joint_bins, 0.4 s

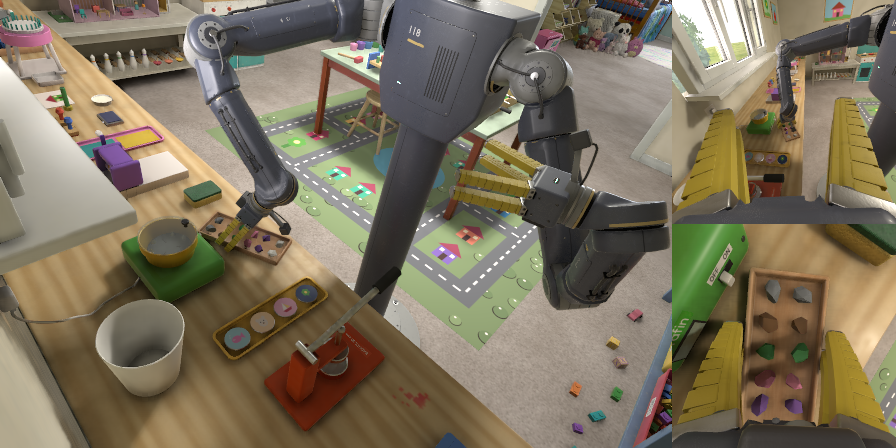R joints 85 18 -137 105 -146 89 -35, 499 -223 753, 18 -46 -87, -92 -38 0, 95. L joints 18 37 23 124 -87 103 -64, 406 278 1216, 12 -99 -7, -99 -12 -1, 110. Camera 1007 461 1542, -62 -44 -65, -67 73 15

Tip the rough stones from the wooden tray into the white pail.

141 131 130 141 134 133 126 195 128 128 128 128 128 128 128 255
